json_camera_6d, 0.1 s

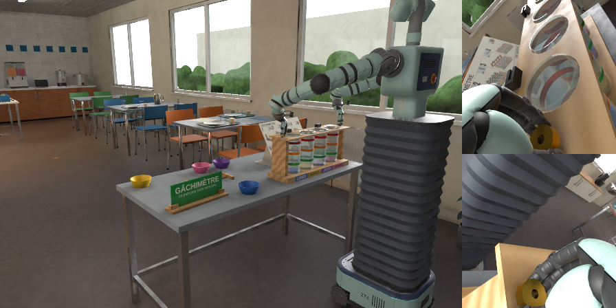R 691 -192 2161, 1 97 26, -13 25 -96, 22, tips 12 21 104, 18 56 105, 3 55 104. L 282 -105 1837, 1 97 24, -37 23 -90, 22, tips 14 -23 104, 18 -57 106, 3 -57 105. Base. Camera 621, -1 -97 -25
{"right": {"position": [0.691, -0.192, 2.161], "rotation": [0.992, 0.026, -0.126, -0.129, 0.254, -0.959], "gripper": 0.022, "thumb": [0.012, 0.021, 0.104], "index": [0.018, 0.056, 0.105], "middle": [0.003, 0.055, 0.104]}, "left": {"position": [0.282, -0.105, 1.837], "rotation": [0.928, 0.084, -0.364, -0.373, 0.230, -0.899], "gripper": 0.022, "thumb": [0.014, -0.023, 0.104], "index": [0.018, -0.057, 0.106], "middle": [0.003, -0.057, 0.105]}, "base": [0.000, 0.000, 0.000]}

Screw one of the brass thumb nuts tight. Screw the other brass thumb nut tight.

{"right": {"position": [0.693, -0.192, 2.161], "rotation": [0.840, 0.126, -0.528, -0.543, 0.211, -0.813], "gripper": 0.006, "thumb": [0.016, 0.033, 0.101], "index": [0.017, 0.049, 0.103], "middle": [0.003, 0.054, 0.104]}, "left": {"position": [0.281, -0.105, 1.838], "rotation": [0.677, 0.180, -0.714, -0.736, 0.177, -0.653], "gripper": 0.007, "thumb": [0.013, -0.038, 0.100], "index": [0.018, -0.045, 0.102], "middle": [0.004, -0.052, 0.103]}, "base": [0.000, 0.000, 0.000]}
